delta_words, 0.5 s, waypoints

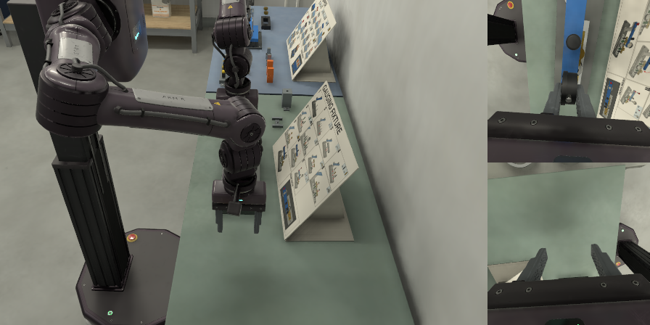R 6 711 632, 0 100 0, -100 0 2, 70. L -3 688 975, 0 100 0, 100 0 -2, 21. Base. Camera 1754, 2 64 77, 100 -3 0

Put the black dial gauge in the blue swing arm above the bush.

R right 0 L down 11 close 21 B500500500
